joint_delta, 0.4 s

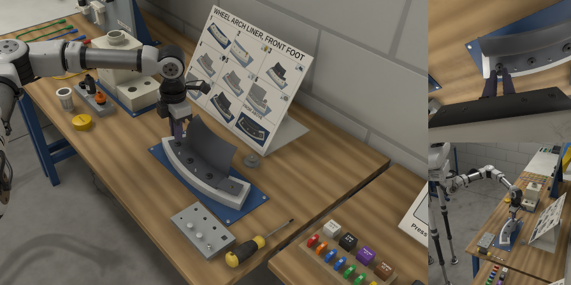R joints -40 97 93 101 84 86 151, 741 -90 71, 0 1 -100, -52 -85 0, 12. Torso joints 647. Base. Camera 1 -598 814, 67 35 -66, 46 -89 0

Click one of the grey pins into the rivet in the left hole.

R502492509498509492500488 B500500500
